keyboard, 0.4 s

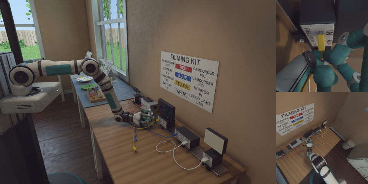R 103 592 1035, 97 4 -23, -17 -54 -83, 22, tips 0 24 109, 26 -8 108, 5 7 142, 16 -19 81, -9 -3 142. Base. Camera 649, -1 34 94, 100 2 0

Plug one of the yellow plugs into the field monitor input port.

> d7 r1 w7 x1
